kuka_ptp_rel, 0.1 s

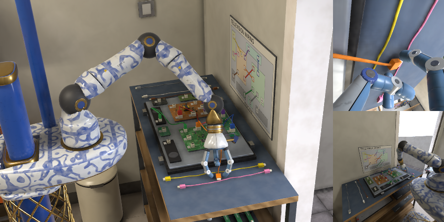R joints -22 63 -46 94 22 38 80, 527 -199 12, -9 -45 -89, -19 -87 46, 41, tips 0 29 103, 25 14 147, -25 14 147. Torso joints 591. Base. Camera 109 -1515 1053, 16 86 -49, 97 -22 -6

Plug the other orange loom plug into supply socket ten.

GRIP(35.0)
SET_index({index_x -8.1, index_y -4.1, index_z 0.0})
SET_middle({middle_x 8.1, middle_y -4.1, middle_z 0.1})
